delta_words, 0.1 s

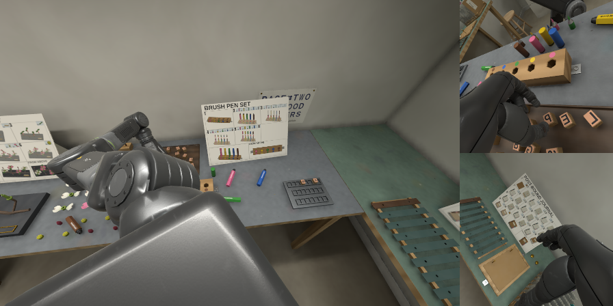R 605 190 -172, 0 100 0, 84 0 55, 96, tips 15 -12 123, 21 106 124, 4 106 125, -13 107 122, -28 104 102. L -332 614 451, 0 100 0, -63 0 78, 15, tips 15 -26 124, 15 -68 125, 7 -43 74, -10 -40 66, -21 -39 59. Base. Head 57 48. Camera 671, 0 75 66, 100 0 0

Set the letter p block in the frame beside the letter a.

R right 0 L left 2 down 15 away 2 close 1t500500500i499500500m500500500r500500500l500500500 B500500500
